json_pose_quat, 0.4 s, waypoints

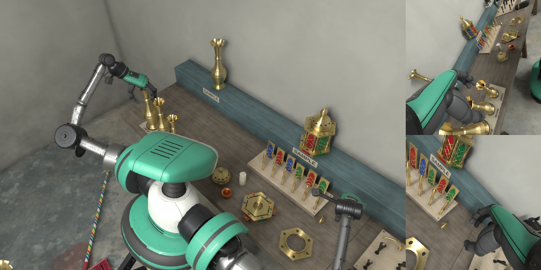R 499 -367 172, 0 0 -100, 98 20 0, 39, tips 15 20 125, 24 74 126, 6 74 125, -10 40 66, -21 39 60. L 263 475 344, 0 0 -100, -76 65 0, 63, tips 15 -7 124, 24 -86 125, 6 -86 125, -10 -40 66, -21 -39 60. Base. Camera -189 -515 1208, 42 55 -73, 75 -66 -7
{"right": {"position": [0.499, -0.367, 0.172], "rotation": [0.000, 0.634, 0.773, 0.002], "gripper": 0.039, "thumb": [0.015, 0.020, 0.125], "index": [0.024, 0.074, 0.126], "middle": [0.006, 0.074, 0.125], "ring": [-0.010, 0.040, 0.066], "little": [-0.021, 0.039, 0.060]}, "left": {"position": [0.263, 0.475, 0.344], "rotation": [0.001, 0.421, -0.907, -0.002], "gripper": 0.063, "thumb": [0.015, -0.007, 0.124], "index": [0.024, -0.086, 0.125], "middle": [0.006, -0.086, 0.125], "ring": [-0.010, -0.040, 0.066], "little": [-0.021, -0.039, 0.060]}, "base": [0.000, 0.000, 0.000]}

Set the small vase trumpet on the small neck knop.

{"done": true}
